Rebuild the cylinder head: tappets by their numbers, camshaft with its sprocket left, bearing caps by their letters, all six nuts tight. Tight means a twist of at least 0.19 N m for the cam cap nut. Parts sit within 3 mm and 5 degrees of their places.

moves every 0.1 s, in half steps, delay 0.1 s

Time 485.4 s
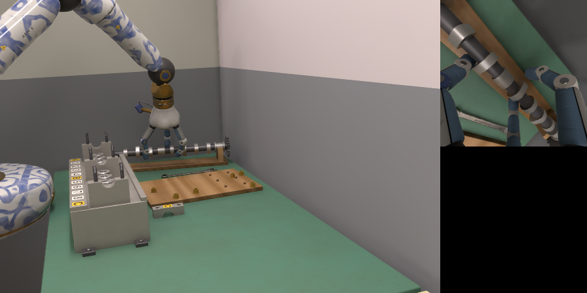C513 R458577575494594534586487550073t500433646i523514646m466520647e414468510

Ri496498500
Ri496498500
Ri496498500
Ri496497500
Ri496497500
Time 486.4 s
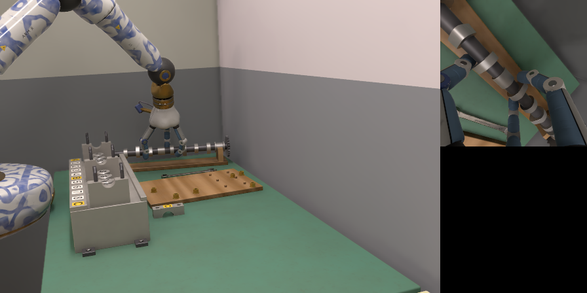C513 R458577575494594534586487550065t500433646i512507647m466520647e414468510

Ri496497500
Ri496497500
Ri495497500
Rt500516501i491495495m509495498
Rt500525500i483490487m519489494
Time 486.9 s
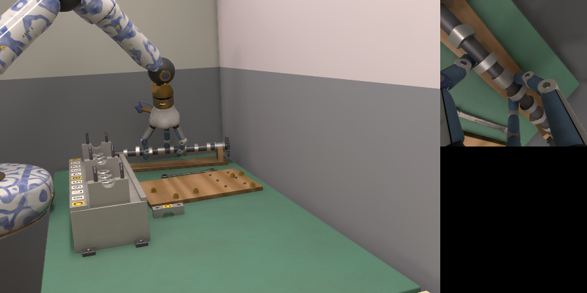C513 R458577575494594534586487550061t500433646i508504648m465520647e414468510

Rt500530498i476486480m527485490
Ri477485480m526487490
R501496498
R499492497t500524498
R498480499
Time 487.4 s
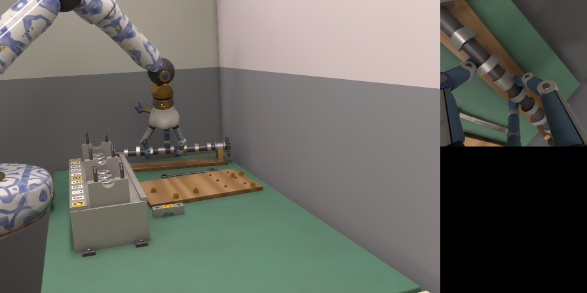C513 R457577575494594534586487550053t500441646i505505646m469519646e414468510

R498464499
R499442497
R501424498501496498500t500523498i479484481m527488489
R500404494498488495500
R499400491496480494500
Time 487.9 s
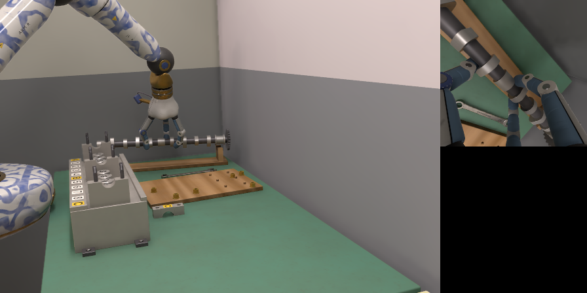C513 R457568575494594534585488551054t500441646i504506646m467519647e411464507

R497410484496474492500i480483481m528488488
R495422479495468492500m529487488
R494430470494468494500
R492436463494468494500
R489448454496468494500
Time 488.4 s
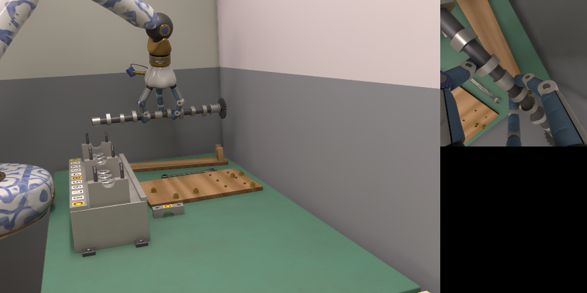C513 R456547570491596527569486571054t500441646i505506647m468520647e406457502

R487456448496468494500m528488488
R486464440495468496500
R485472435495466496500
R485482431495464496500
R483486430497464497500
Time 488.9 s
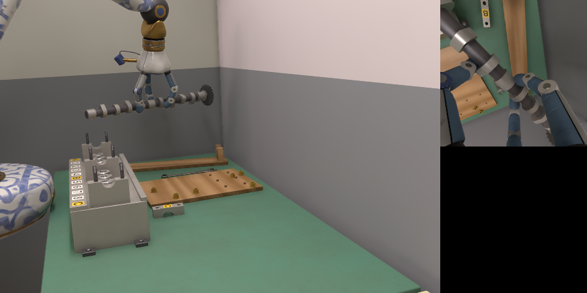C513 R452539555487597520544488589054t500441646i506506647m469520647e401452494

R481490427497464497500
R482492426496464499500t500524498i477485481m524484489
R483492428496462499500
R483492428496462499500
R483492428497464501500
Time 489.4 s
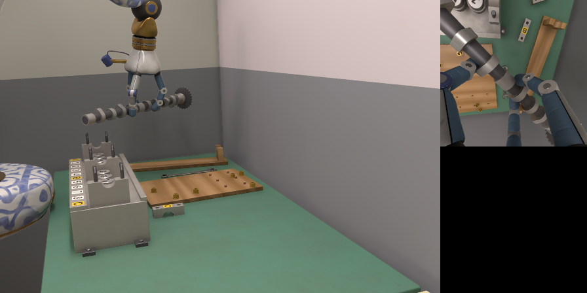C513 R447539536483598512510490599054t500441646i506506647m468520647e396447486

R483492428497464501500
R483492428497464501500
R481492427497464501500
R483490428499462502500
R485492429499462504500
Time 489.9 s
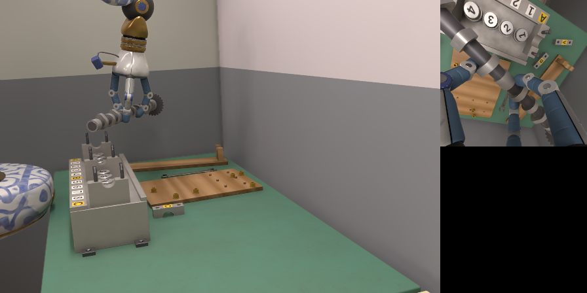C513 R441540516478598503476492597054t500441646i506506647m468520647e390444480

R485494429499464504500
R483494428500464506500
R481494427500466506500
R483498428501468504500
R484502433501478504500
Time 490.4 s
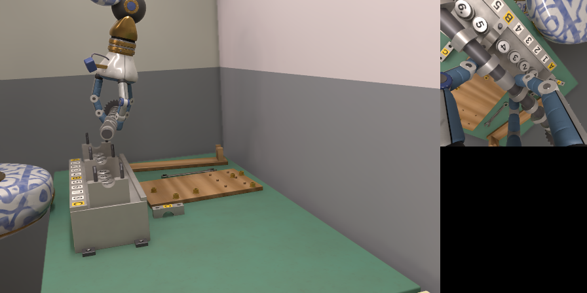C513 R436541496474596494444490583054t500441646i505506647m468519647e385442475

R487504442501488503500
R491508459500494500500
R494508476
R499500491
R501494498
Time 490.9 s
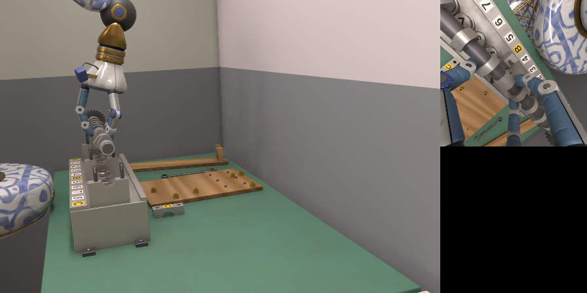C513 R432545483473596491435489575054t500441646i505506647m468519647e382442473

hold
hold
R499502502504502501500
R499516502506502502500
R500530500
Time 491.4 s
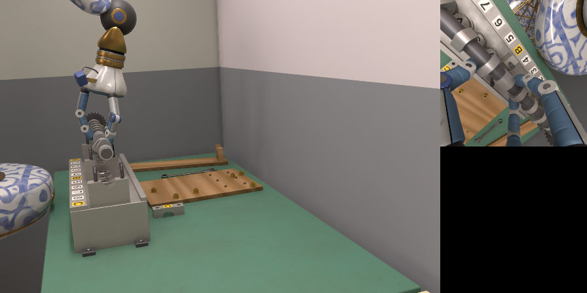C513 R432547483472596492436488576054t500441646i505506647m468519647e383442473

R500536500
R498530499
R500518500
R500506500
R499498502
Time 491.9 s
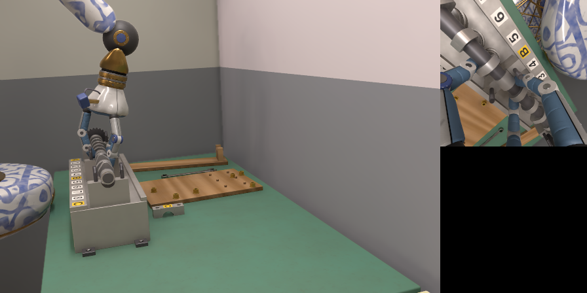C513 R432557483472596493436487576054t500441646i505506647m468519647e390444474

R500496500
R500496500
R500494500
R500494500
R500494500502500501500
hold
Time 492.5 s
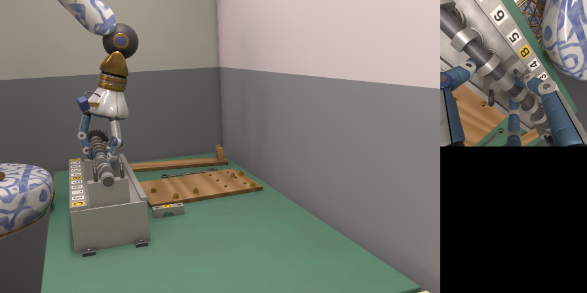C513 R432558483472596493436487576054t500441646i505506646m468519647e391444474

R500502500t500518499i483488487m519488493
Rt500506500i494496496m507496498
R502498501t500499500i501500500m499500500
Rt500499500i501501500m499500500
R502498501t500498500i501500500m499501500
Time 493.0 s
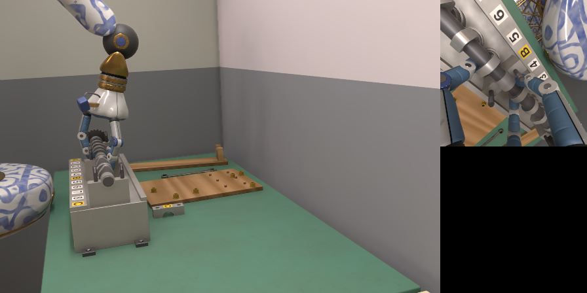C513 R432559483472596493436486576056t500440646i506507647m467520647e391444474

Rt500498500i502500500m498501500
R503494499t500495500i506502499m494503500
R504484499t500491501i518508499m489506500
R506472502t500487500i531514497m486507499
R509464503t500486500i531516499m484508499
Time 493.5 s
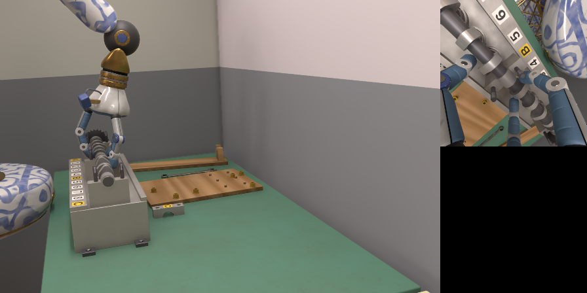C513 R433556483472596494436486576076t500432647i518512646m459525647e391444474

R514458503t500496502i507503502m504497500
R522466499t500519501i491495501m510494500
R532478494500504500500t500523500i490494501m510494500
R555488488498514495500t500517498i490494499m509495499
R576492485495526490500t500511499i495497500m510494500
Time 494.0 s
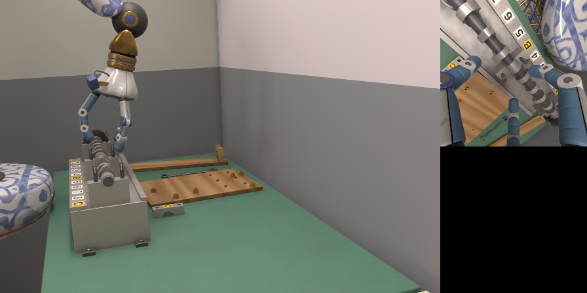C513 R439548482472596494438487577075t500442648i528517647m460523647e389443473

R592498482495540485500t500509500i495497500m510494500
R600500481493548483500t500510500i496497500m510494500
R601504479493548483500t500512500m511494500
R594510481495546483500t500512500m506497500e551524512
R573526486497542486500t500513500m504498500
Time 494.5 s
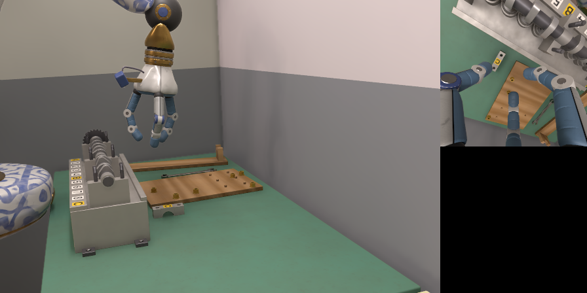C513 R465548477483598497471498596048t500459647i522512647m475514647e402448473

R551544493497538486500t500513500m503498500
R527570495499540485500t500503499i497499499m503498499
R511590498501544485500t500507497i490494496m512493496
R503596499501542485500t500505500i500501500m501500500
R498588499500536487500t500507499i494497498m506497498
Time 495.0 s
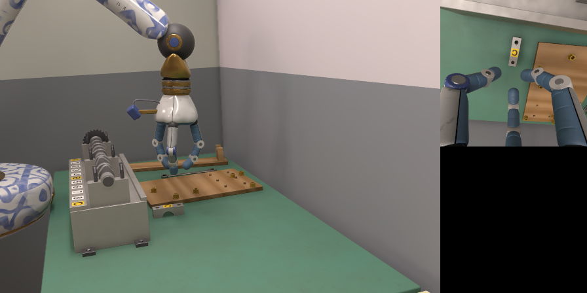C513 R476566474494600500510501599028t500473645i516509645m483510645e413455476

R496570501501524492500t500499501i505503502m495503502
R497548501t500501500i501501500m499500500
R500524500501502498500t500500501i505503502m496502502
hold
hold
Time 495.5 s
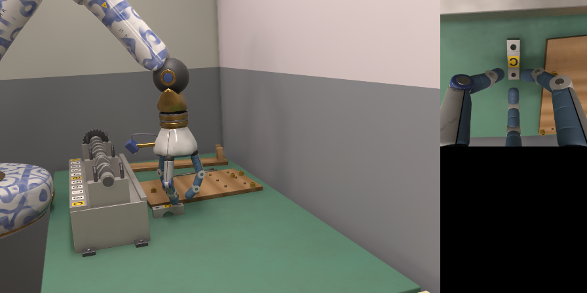C513 R475580475499600500525500597030t500476646i519511646m481511646e419459477

hold
R500512500
R499522502
R499524502
R498520499
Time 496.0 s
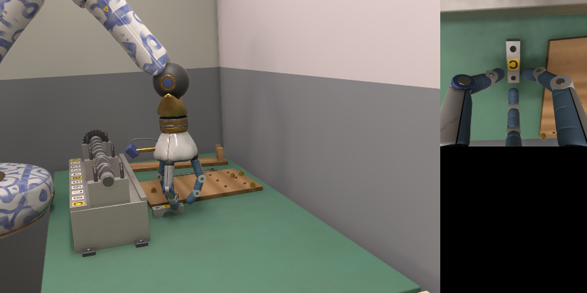C513 R475583475499600500525500597032t500476647i520512647m480512647e420460477

R501512498
R500502500
hold
Rt500503500i497498500m503498500
Rt500505500i495497500m505497500
R500500500t500505500
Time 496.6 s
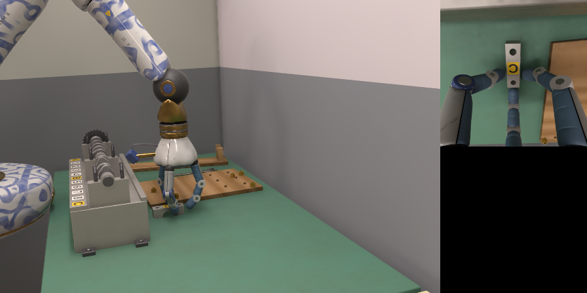C513 R475585475499600500525500597029t500478647i519512647m481511647e422462477

Rt500505500i495497500m505497500
Rt500505500i495497500m505497500
Rt500500499i499499500m505497500
Rt500503499i496497498m504498498
Rt500508497i491494495m508495495
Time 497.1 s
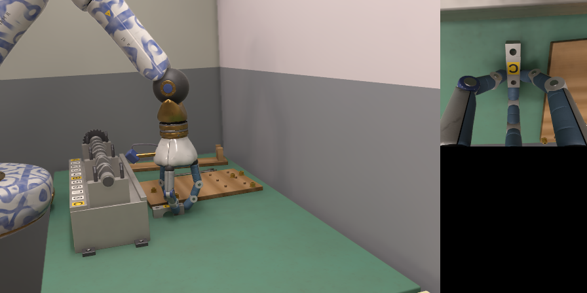C513 R475585475499600500525500597020t500481647i516509648m486508648e422462477

Rt500512495i486492492m512493492
Rt500509496i489494494m509495495
Ri489493494
hold
R500496500
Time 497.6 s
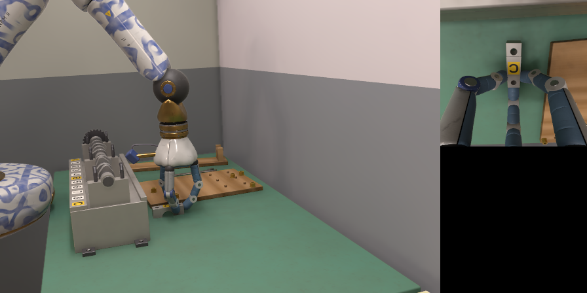C513 R475585475499600500525500597017t500483647i514509647m487507646e422462477

R500484500
R499468497500498500500
R498446495
R495428492t500509496i489492494m510495495
R490416486500498500500t500510496i488491493m511494494
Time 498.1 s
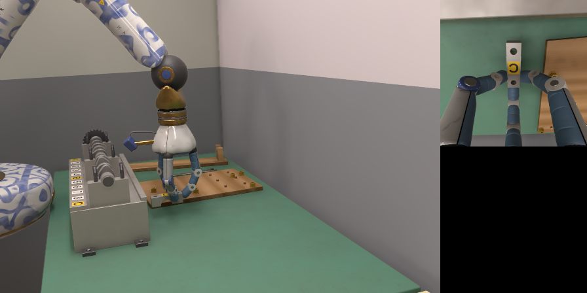C513 R475576474499600500524500597017t500483647i514509647m487507646e418458476

R485412476t500511495i487490492m512493493
R481414464500498500500i486490492m513493493
R474422454
R467432444499498502500
R464440436
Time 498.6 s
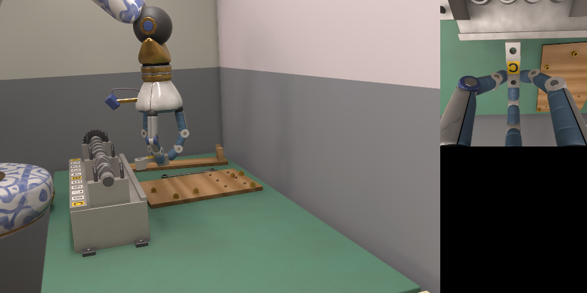C513 R469553465500600501522499598016t500483647i514509647m488507646e402448472

R460450428499498502500
R457462425500498500500
R459478430
R464494440
R475506457
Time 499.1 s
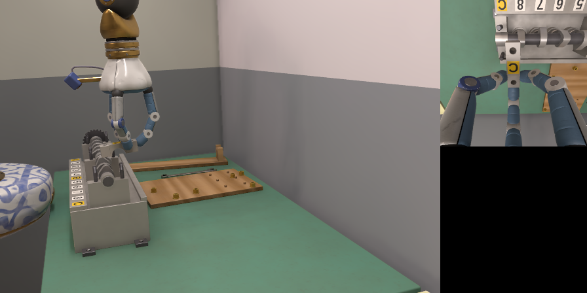C513 R458543446500600501521499598016t500483647i515509647m488507646e389443467

R484512473
R492508487
hold
R500500500
hold
R502500501499500502500i486490492m511493494
